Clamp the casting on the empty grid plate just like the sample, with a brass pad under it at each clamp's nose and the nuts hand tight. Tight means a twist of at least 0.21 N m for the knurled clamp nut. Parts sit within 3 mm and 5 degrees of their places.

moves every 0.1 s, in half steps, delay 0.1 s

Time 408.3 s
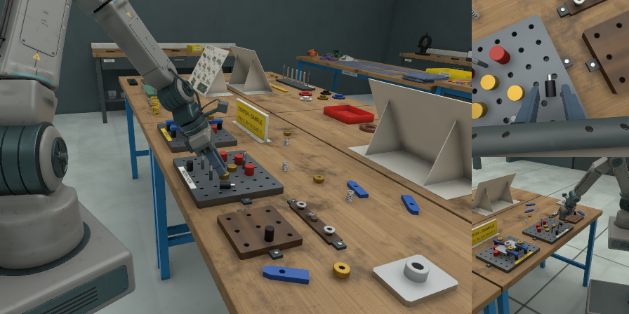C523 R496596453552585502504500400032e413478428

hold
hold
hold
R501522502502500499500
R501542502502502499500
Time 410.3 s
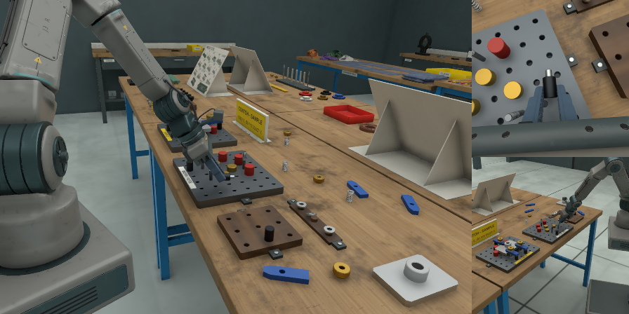C523 R495600454553585505513498401019e412483434

R489424504478436522500e580426366
R487440510470432524500e574452393
R484462509464428525500e564480438
R485482511456424528500e551502485
R482494513450422529500
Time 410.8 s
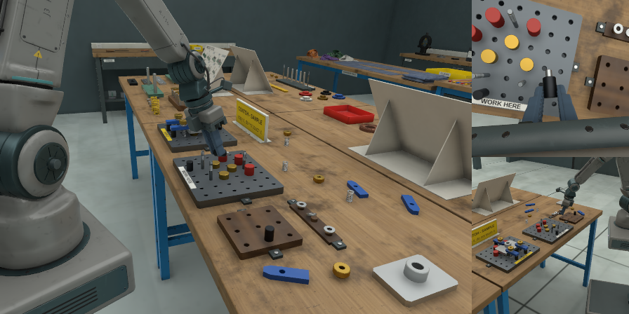C523 R492584455530595506567484428019e430467406

R481500511442420527500
R480502509439418521500
R480502509437418518500
R482502508438420513500
R483500510439418507500
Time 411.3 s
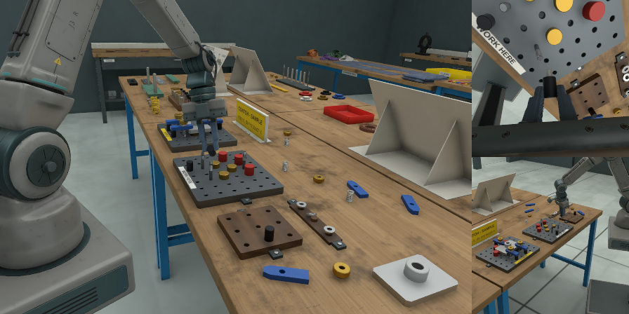C523 R487584458520592465598483511019e438475420

R483500510444416500500
R482500508451414496500
R482500505457412490500
R483504507466412485500
R483516510475410480500
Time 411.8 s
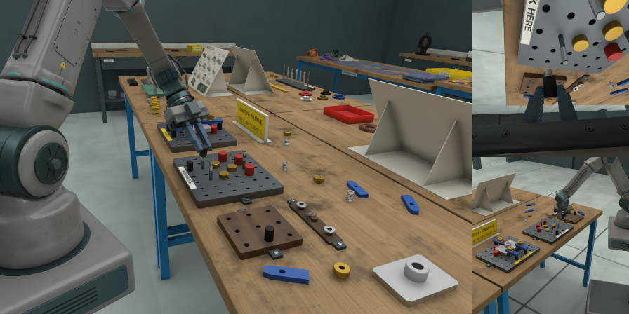C523 R483584460553572456564498576019e432479427

R484532509484412477500
R485552506494422478500
R487560505502436483500
R490548503503460489500
R496528500501480495500
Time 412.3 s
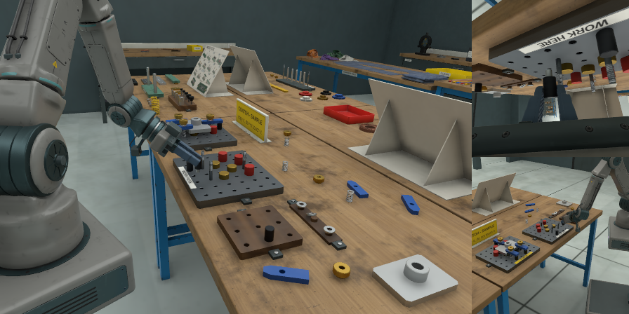C523 R479595462582557499501501600019e420480430

hold
hold
hold
hold
R500510500501500502500
R498518501
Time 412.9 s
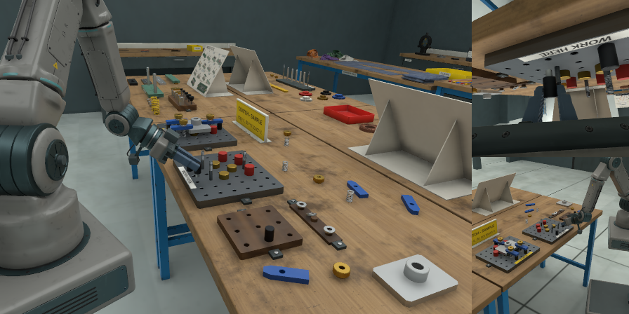C523 R479598462583555503496500600019e419482433

R498518501
R498514501
R500514500
R500520500
R500518500
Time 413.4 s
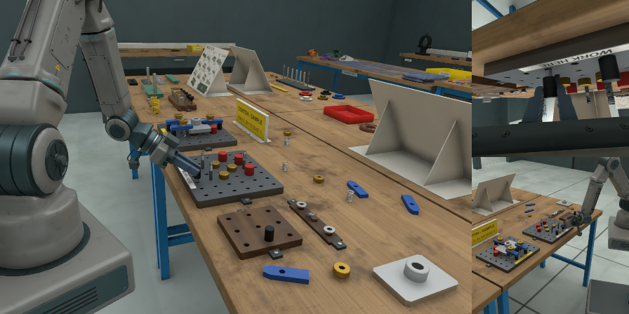C523 R478602463583556503496500600019e419485436

R500512500
R500506500
hold
hold
R500500500
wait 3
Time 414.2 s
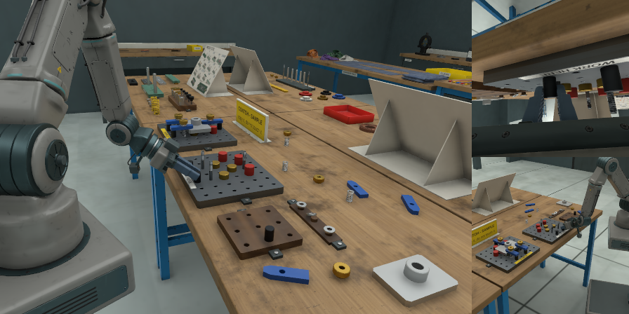C523 R478605463583556503496500600019e419487438

R500500500500500500510
R500500500500500500509
hold
hold
R500494500
R500482500
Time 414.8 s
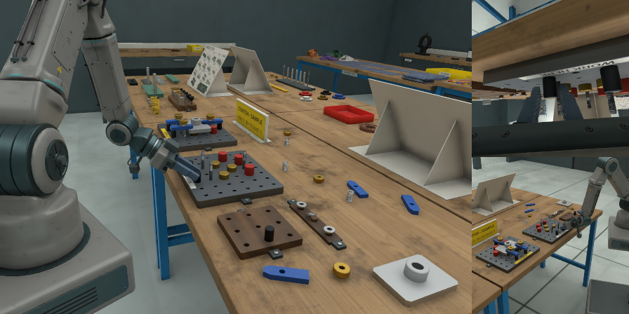C523 R478605463583556503496500600028e419487438

R501468497
R501452497
R503450494501502502500
R512468481501510509500
R528490461501522518500
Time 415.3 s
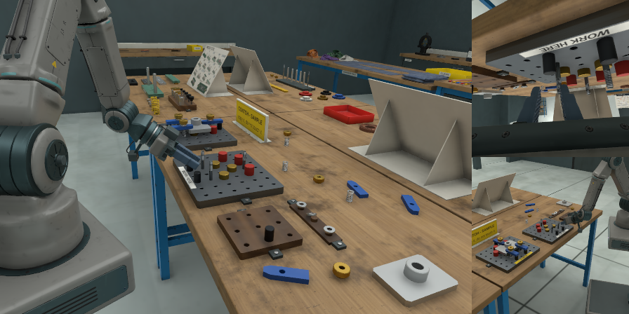C523 R479595462582557503497499600028e419480430

R551500432504538530500
R567500404506552543504
R579500388513560550500
R580500387519564549500
R576500392523562544500
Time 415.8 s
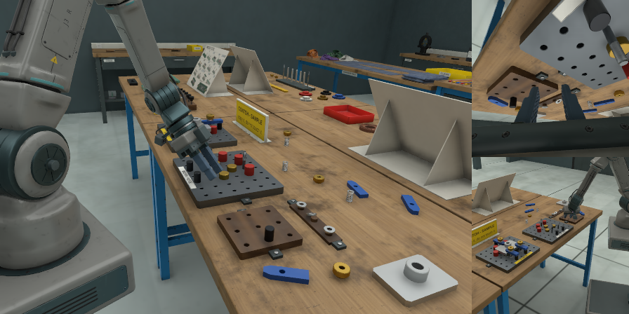C523 R497595436549584476544499590032e438471412

R574500395526558541500e568490433
R575500390531560538500e561498442
R579500388536562535500e563504445
R574500395539558528500e566508439
R562502411535548521500
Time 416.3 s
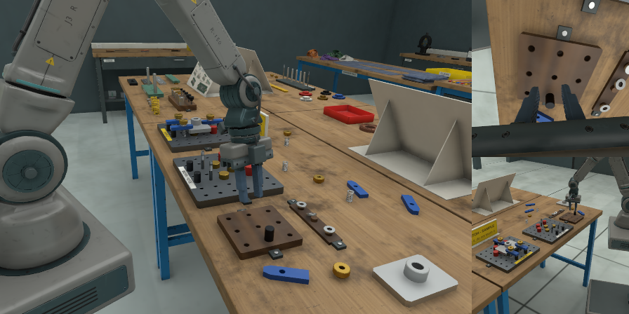C523 R515595410510598486582500557032e452470399

R541508442524532514500
R522514469513518506500
hold
R501504497
R500500500500500500500
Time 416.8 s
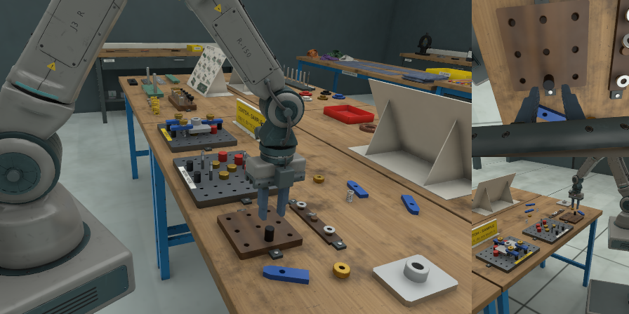C523 R523597399500600500592500538032e463473389

hold
R500504500
R499518498
R498534497
R498542497
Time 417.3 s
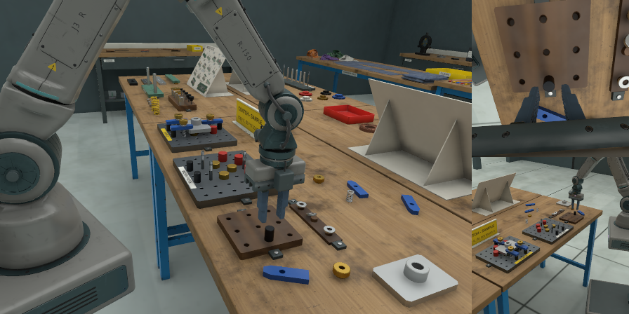C523 R523599399500600500592500538032e464474389

R498540497
R497530499
R500518500
R500508500
R500502500500502500468
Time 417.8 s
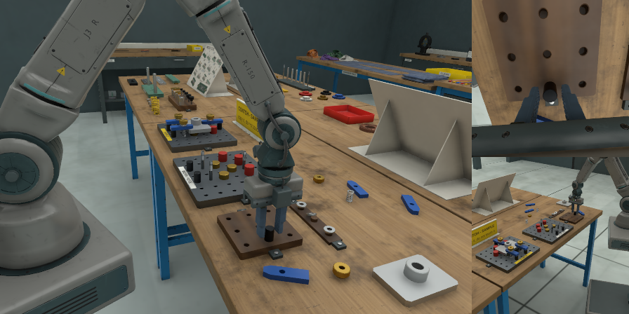C523 R522607399500600500592500538032e470477391

hold
R500500500500500500500
hold
R500498500
R500488500
R500472500
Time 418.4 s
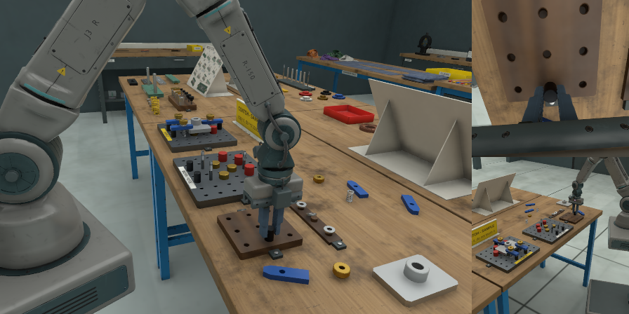C523 R522607399500600500593500538019e470478391

R500444500
R500424507
R500432528
R499456554
R498480589
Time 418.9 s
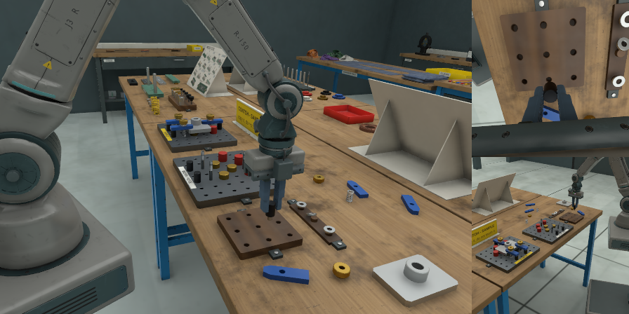C523 R522592402500600500593500538019e461472389

R498492617
R498498633
R497500640
R497500640
R497500640
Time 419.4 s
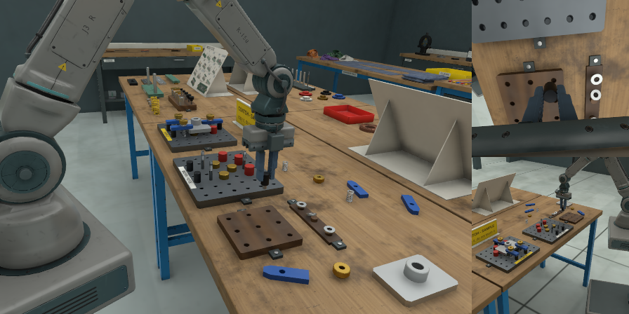C523 R522591438500600500593500538019e461477405

R497500640
R497498640
R498500637
R499506634
R498524621
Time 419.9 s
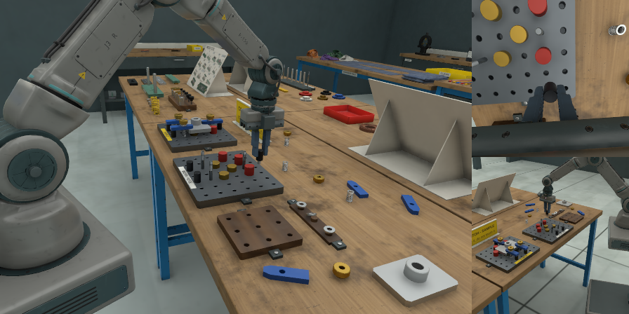C523 R521591471500600500593500538019e463486419

R497540603
R498540568
R499528535
R502512511
R501502502501500502500
